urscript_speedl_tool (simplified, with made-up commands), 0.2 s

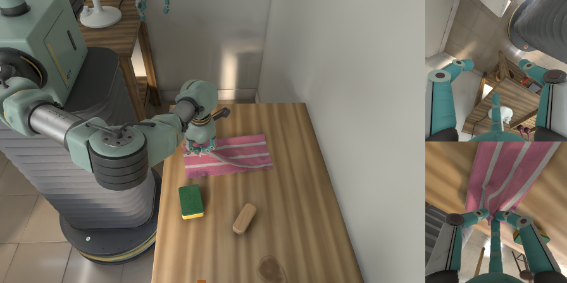R -38 713 559, -1 99 10, 8 10 -99, 11, tips 0 -24 147, 8 2 146, -8 3 146. L -228 508 1038, 0 100 0, -40 0 -92, 89, tips 0 53 147, 45 -26 147, -46 -27 147. Camera 1602, 0 77 63, 100 0 0

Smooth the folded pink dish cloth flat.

right: speedl(in_tool([-0.027, 0.048, 0.082, 0.00, 0.00, 0.08]), a=5)
right: rq_move(255)
right: set_thumb([0.000, 0.000, 0.000])
right: set_index([0.000, 0.000, 0.000])
right: set_middle([0.000, 0.000, 0.000])
left: speedl(in_tool([0.000, 0.000, 0.000, 0.00, 0.00, 0.00]), a=5)
left: rq_move(94)
left: set_thumb([0.000, 0.000, 0.000])
left: set_index([0.000, 0.000, 0.000])
left: set_middle([0.000, 0.000, 0.000])
